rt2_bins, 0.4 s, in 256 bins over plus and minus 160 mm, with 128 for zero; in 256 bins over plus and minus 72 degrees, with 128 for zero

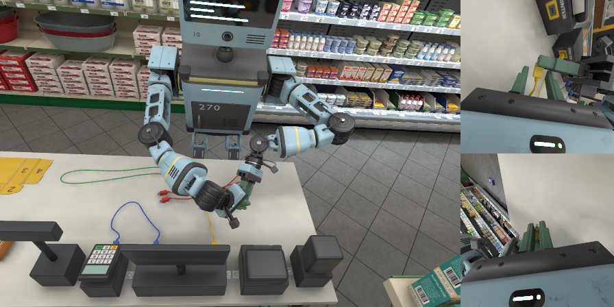R 541 93 940, -35 63 -69, 36 -59 -72, 11. L 512 88 939, 74 -26 -62, 37 -60 70, 34. Base. Camera 1048 -44 1665, -73 9 -68, 3 100 9

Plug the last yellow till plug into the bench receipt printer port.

0 128 128 128 128 128 128 255 129 127 127 128 128 128 175 128 128 128
